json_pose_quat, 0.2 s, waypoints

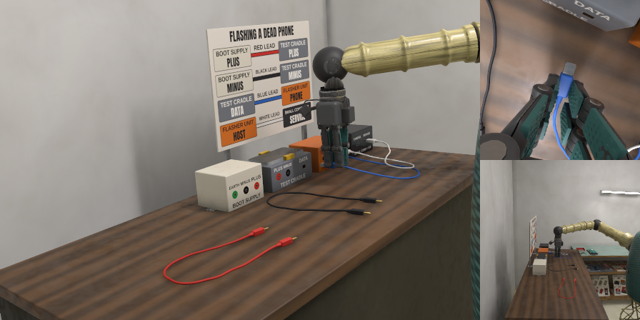R 732 -352 63, -1 0 -100, 22 -98 0, 14. Base. Camera -106 685 400, 74 -63 -24, -67 -74 -8
{"arm": {"position": [0.732, -0.352, 0.063], "rotation": [0.001, 0.994, 0.111, -0.007], "gripper": 0.014}, "base": [0.000, 0.000, 0.000]}

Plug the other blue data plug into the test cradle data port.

{"arm": {"position": [0.743, -0.346, 0.055], "rotation": [0.001, 0.998, 0.056, -0.003], "gripper": 0.000}}
